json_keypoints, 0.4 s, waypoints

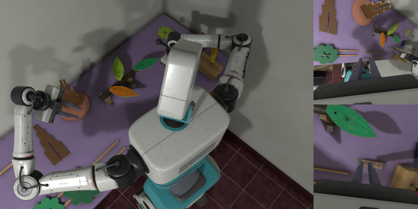R 442 -308 58, 0 0 -100, 20 -98 0, 19. L 385 241 312, -10 -50 -86, 52 -76 39, 24. Base. Camera -269 353 1422, 38 -31 -87, -60 -80 2
{"right": {"points": [441.9, -308.2, 178.4, 437.7, -289.4, 58.3, 445.6, -327.2, 58.4]}, "left": {"points": [396.4, 301.4, 414.8, 396.3, 224.7, 320.0, 373.6, 258.1, 303.1]}, "base": [0.0, 0.0, 0.000]}

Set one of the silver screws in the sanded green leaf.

{"right": {"points": [439.6, -338.5, 191.3, 437.0, -319.2, 71.4, 443.9, -357.2, 71.3]}, "left": {"points": [395.5, 301.7, 414.7, 396.0, 224.4, 320.3, 373.3, 257.7, 303.1]}, "base": [0.5, -0.1, -0.001]}
